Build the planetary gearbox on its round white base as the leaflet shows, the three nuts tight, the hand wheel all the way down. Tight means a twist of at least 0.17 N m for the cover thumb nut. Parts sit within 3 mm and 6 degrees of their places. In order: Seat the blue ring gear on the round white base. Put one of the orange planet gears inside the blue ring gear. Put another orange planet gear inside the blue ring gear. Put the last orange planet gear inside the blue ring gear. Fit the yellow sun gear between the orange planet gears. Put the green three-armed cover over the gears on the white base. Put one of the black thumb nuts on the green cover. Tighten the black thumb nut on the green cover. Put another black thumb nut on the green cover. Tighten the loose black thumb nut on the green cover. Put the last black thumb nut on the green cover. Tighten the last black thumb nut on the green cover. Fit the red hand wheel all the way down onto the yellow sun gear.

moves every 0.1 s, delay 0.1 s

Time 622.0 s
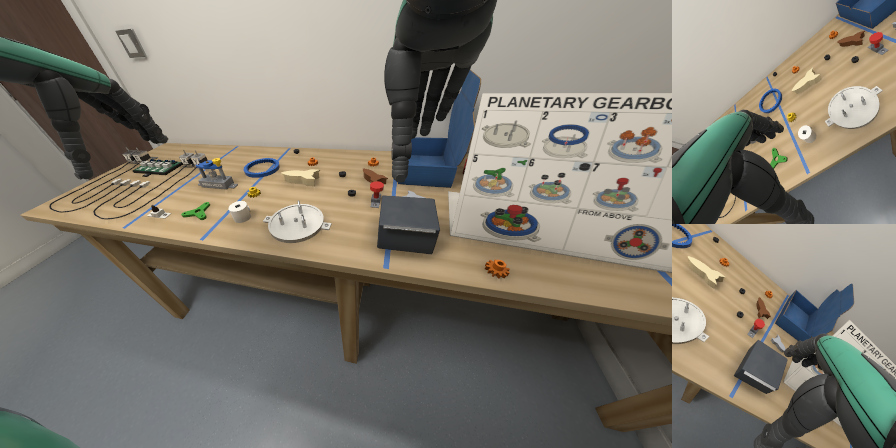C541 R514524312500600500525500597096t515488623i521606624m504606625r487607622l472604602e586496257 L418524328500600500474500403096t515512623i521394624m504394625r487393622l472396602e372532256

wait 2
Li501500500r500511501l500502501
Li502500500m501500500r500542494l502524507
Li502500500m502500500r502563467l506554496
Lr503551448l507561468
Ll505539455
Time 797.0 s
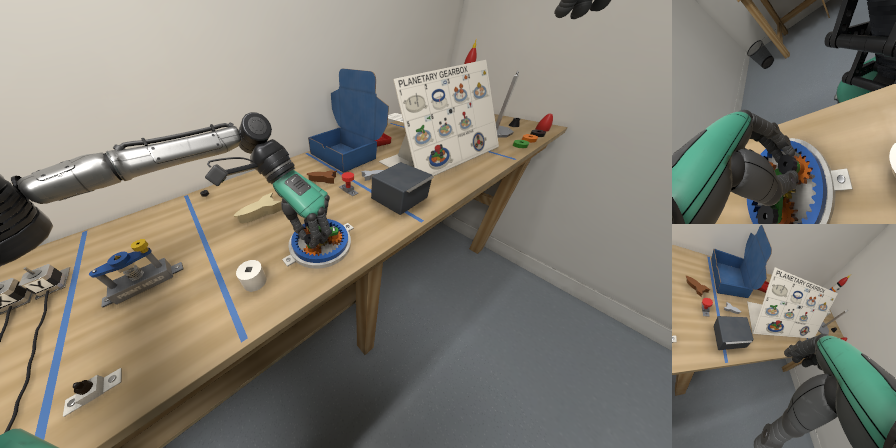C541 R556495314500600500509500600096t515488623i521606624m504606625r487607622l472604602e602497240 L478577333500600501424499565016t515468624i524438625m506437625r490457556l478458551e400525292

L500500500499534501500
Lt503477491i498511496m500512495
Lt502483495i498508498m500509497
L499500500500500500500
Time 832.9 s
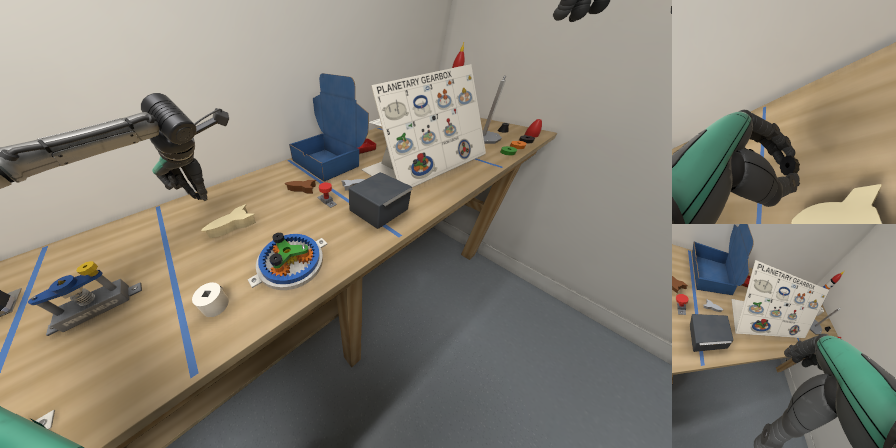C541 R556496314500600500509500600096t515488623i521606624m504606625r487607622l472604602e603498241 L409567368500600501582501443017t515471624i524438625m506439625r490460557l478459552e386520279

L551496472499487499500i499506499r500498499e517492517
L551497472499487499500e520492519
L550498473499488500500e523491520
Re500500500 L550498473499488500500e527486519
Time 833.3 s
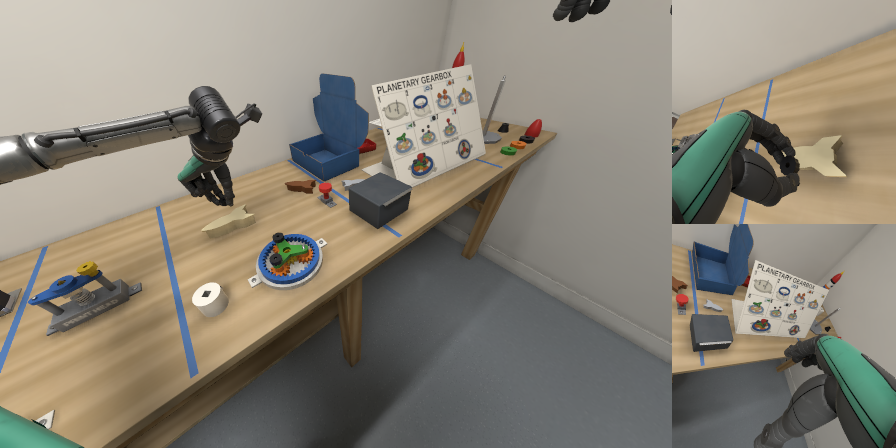C541 R556496314500600500509500600096t515488623i521606624m504606625r487607622l472604602e603498241 L430566356500600501592500460017t515471624i524438626m506439625r490458556l478458551e392517285

L551499472499488499500e532477517
L551500471499488499500e536472515
L550500472499489500500e541470513
L549502473499489500500e542476512
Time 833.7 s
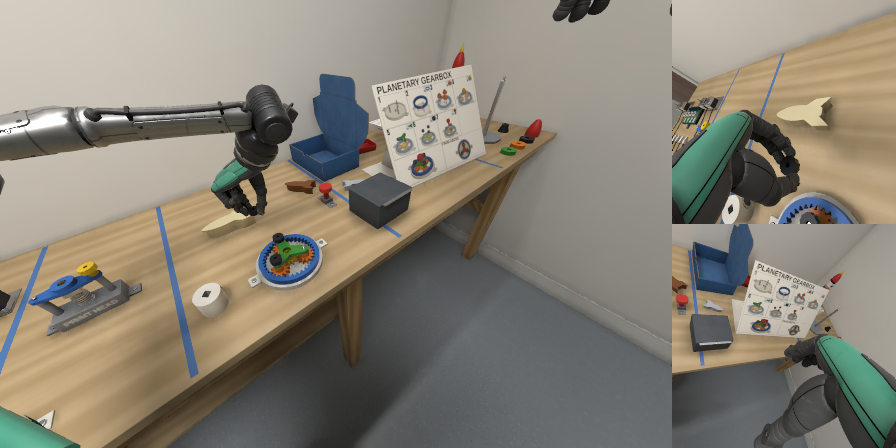C541 R556496314500600500509500600096t515488623i521606624m504606625r487607622l472604602e603498241 L451565344500600501597500476017t515471624i524438626m506439625r490457556l478458551e405508292

L548503474499490499500e541481510
L542506476499492499500e537485507
L533509481499494499500e531492506
L520511489499496499500
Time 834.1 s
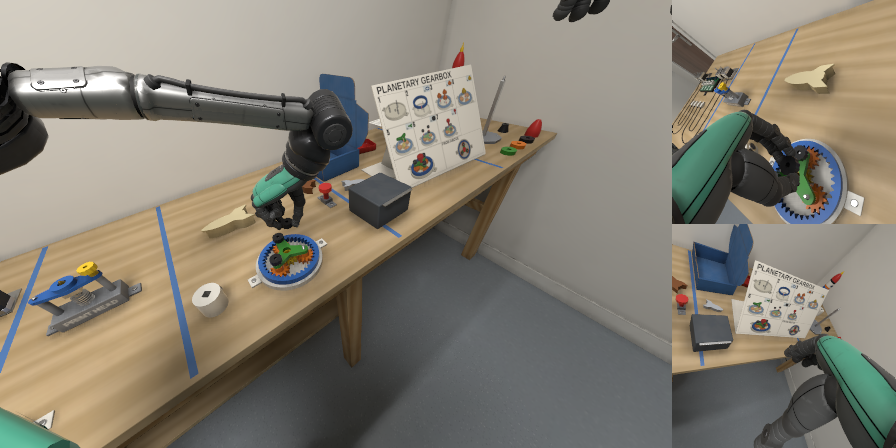C541 R556496314500600500509500600096t515488623i521606624m504606625r487607622l472604602e603498241 L470567333500600501599500490017t515471624i524438626m506439625r490457556l478458551e421499296

L508511495
L501507498
L500502499500500500500
hold
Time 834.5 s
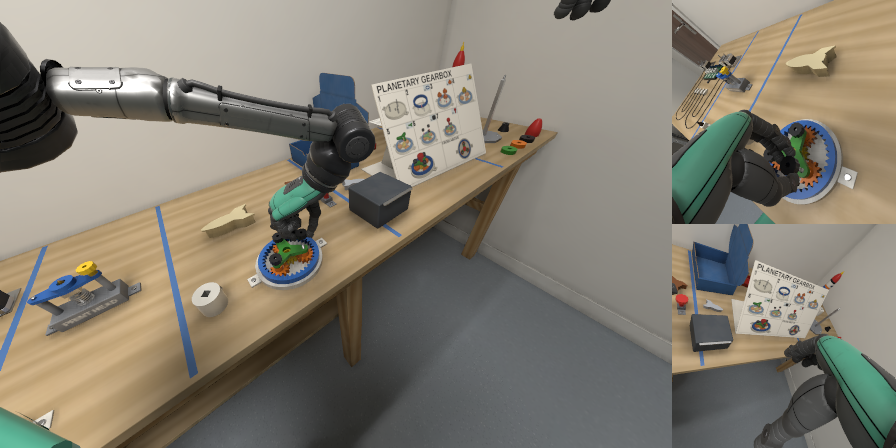C541 R556496314500600500509500600096t515488623i521606624m504606625r487607622l472604602e603498241 L475571330500600500600500493017t515471624i524438626m506439625r490457556l478458551e426500297

hold
L499501500
L498503500501500499500
L499507499
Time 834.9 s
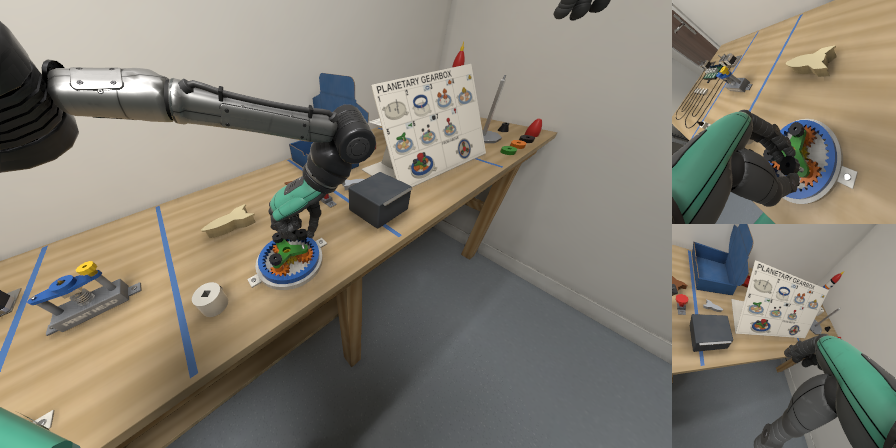C541 R556496314500600500509500600096t515488623i521606624m504606625r487607622l472604602e602498241 L475571330500600500600500494017t515471624i524438626m506439625r490457556l478458551e426500297

L500509499
L500508500
L500504500
hold
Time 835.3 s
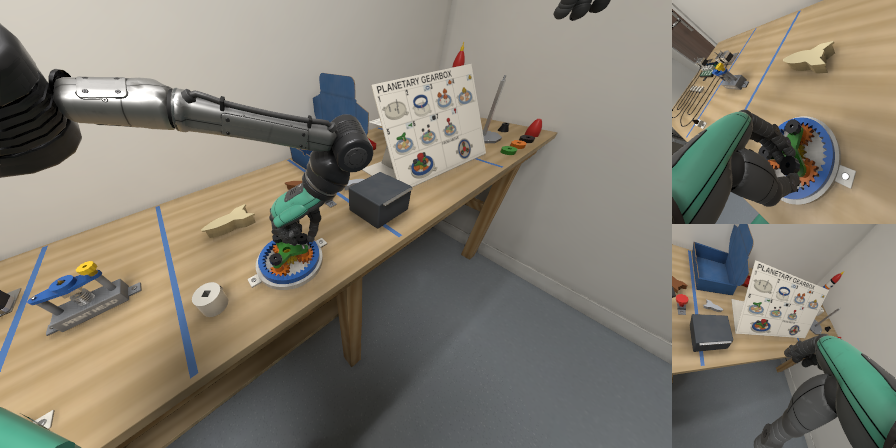C541 R556496314500600500509500600096t515488623i521606624m504606625r487607622l472604602e603498241 L475574330501600501600499494017t515471624i524438626m506439625r490457556l478458551e426501298

hold
L499501499
L499502499499500500500
L500504500
L500505500
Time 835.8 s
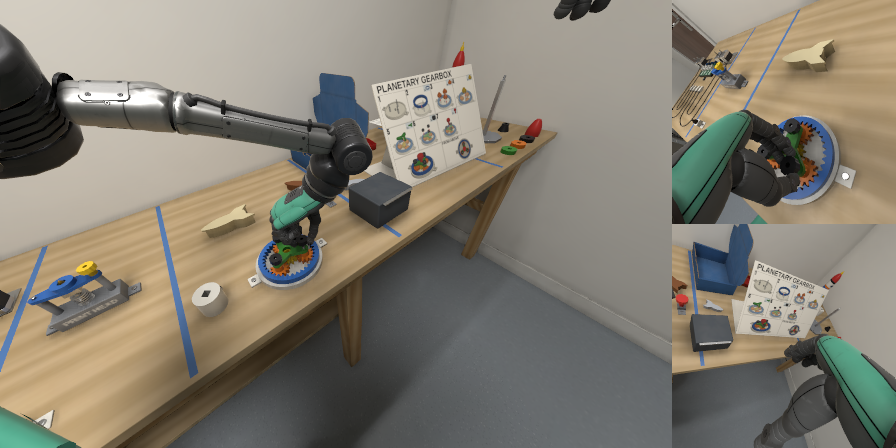C541 R556496314500600500509500600096t515488623i521606624m504606625r487607622l472604602e603498241 L475575330501600501600499494017t515471624i524438626m506439625r490457556l478458551e426501298

L500505500
L500503500
hold
hold
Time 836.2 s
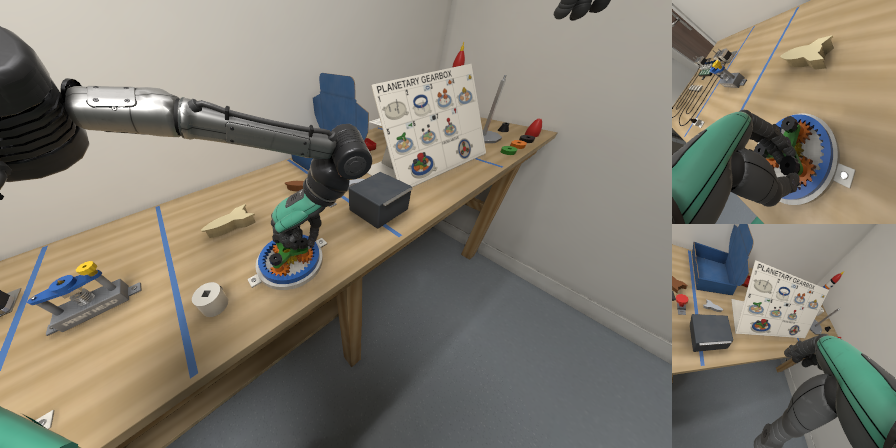C541 R556496314500600500509500600096t515488623i521606624m504606625r487607622l472604602e603498241 L475577330501600500600499494017t515471624i524438626m506439626r490457556l478458551e426502298

L500500500500504501500t501485496i499508497m499507497
L500500500499510501500t501484495
L500500500499521500500
L500500500500532500500t501482495i498508497m500508497e484494493
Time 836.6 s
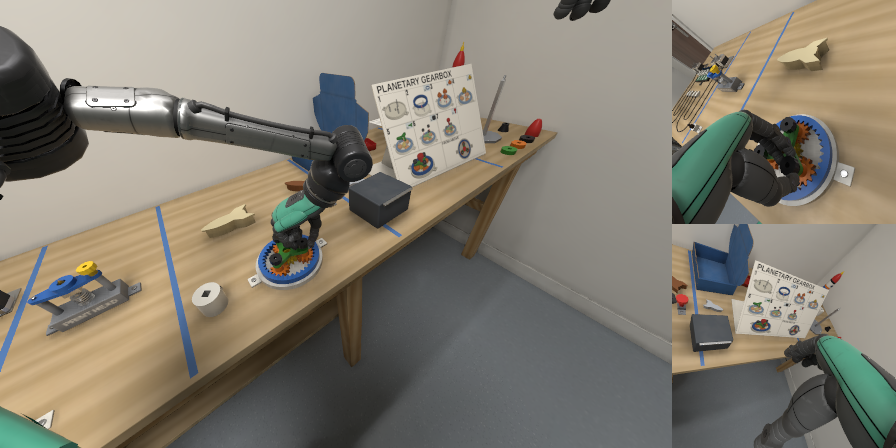C541 R556496314500600500509500600096t515488623i521606624m504606625r487607622l472604602e603498241 L475577330500600500599500487017t515471624i524439625m506439625r490457556l478458551e426502298

L500500500500543500500t501480494i498510497m500509496
L500500500500551500500t501479493e468494485
L500500500500554500500i498511496
L500500500500555500500t501481493i498510496e449516480
